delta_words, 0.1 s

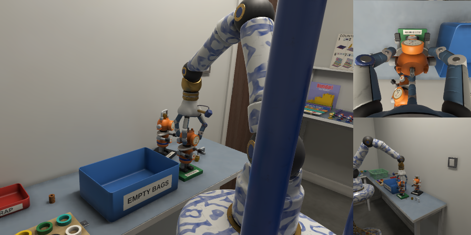R 65 349 936, 1 100 0, -97 1 -26, 77, tips 0 -47 146, 40 23 146, -40 23 146. Base. Camera 1305, 2 28 96, 100 -6 0

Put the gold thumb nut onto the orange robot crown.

R up 6 open 1t500499500i500500500m500500500 B500500500
